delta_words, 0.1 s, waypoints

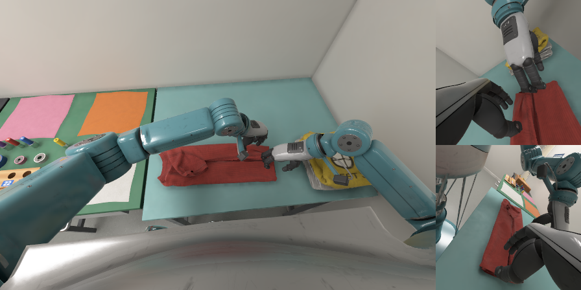R 192 504 209, 0 100 -1, -96 1 26, 38, tips 15 20 124, 21 73 125, 4 74 125. L 114 493 284, 0 100 -1, -86 0 -51, 38, tips 15 -20 124, 21 -73 125, 4 -73 125. Base. Head -6 60. Camera 578, 0 87 50, 100 0 0

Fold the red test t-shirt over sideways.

R left 7 down 11 near 5 ccw 8 open 1t500500500i500500500m500500500 L right 34 down 16 away 6 cw 8 open 1t500500500i500500500m500500500 B500500500
